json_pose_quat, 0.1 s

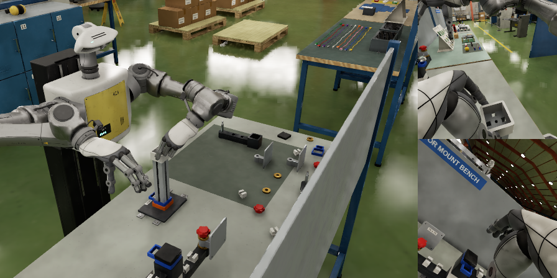R 586 -409 345, 45 -6 -89, 89 1 45, 104, tips 9 -10 133, 25 112 135, 6 113 135, -11 113 131. L 458 -100 239, -51 -3 -86, -5 100 0, 29, tips 13 -18 134, 15 -78 135, 7 -48 68, -11 -47 60. Base. Camera 1164 -994 940, -44 75 -50, 86 51 1
{"right": {"position": [0.586, -0.409, 0.345], "rotation": [0.183, 0.690, 0.686, 0.142], "gripper": 0.104, "thumb": [0.009, -0.010, 0.133], "index": [0.025, 0.112, 0.135], "middle": [0.006, 0.113, 0.135], "ring": [-0.011, 0.113, 0.131]}, "left": {"position": [0.458, -0.100, 0.239], "rotation": [0.266, 0.025, -0.964, 0.007], "gripper": 0.029, "thumb": [0.013, -0.018, 0.134], "index": [0.015, -0.078, 0.135], "middle": [0.007, -0.048, 0.068], "ring": [-0.011, -0.047, 0.060]}, "base": [0.000, 0.000, 0.000]}

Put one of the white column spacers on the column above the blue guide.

{"right": {"middle": [0.007, 0.113, 0.135]}, "left": {"position": [0.458, -0.100, 0.227], "gripper": 0.014, "thumb": [0.018, -0.040, 0.130], "index": [0.018, -0.057, 0.130]}}
